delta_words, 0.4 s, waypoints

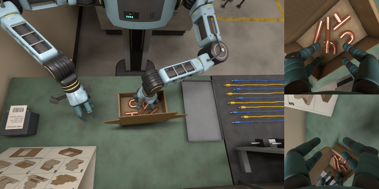R -186 598 114, 23 84 -49, -35 54 76, 46, tips 19 -31 131, 19 32 131, -19 31 131, -19 -31 131. L 57 683 186, -5 100 -8, -84 0 55, 47, tips 18 31 131, 19 -32 131, -19 -31 131, -19 32 131. Base. Camera 795, 6 95 31, 100 -6 0

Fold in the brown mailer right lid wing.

R right 6 near 14 tipaway 0 close 1t500500500i500500500m500500500r500500500 L right 47 up 21 away 21 tipaway 2 ccw 33 open 1t500500500i500499500m500500500r500501500 B501500500
